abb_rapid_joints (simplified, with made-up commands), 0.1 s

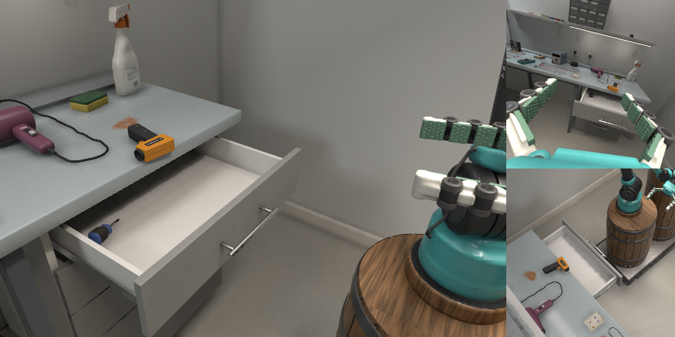R joints -117 -17 123 -86 109 -89, 325 262 1131, 99 15 -7, 15 -99 1, 116. Camera 295 626 1299, 44 -73 -52, -84 -54 4
MoveAbsJ [-117.4,-17.4,123.0,-85.8,108.9,-89.0], v10, fine, tool0;
g_MoveTo 116.0;

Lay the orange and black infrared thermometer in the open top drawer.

MoveAbsJ [-116.7,-17.6,122.8,-85.3,108.8,-89.2], v30, fine, tool0;
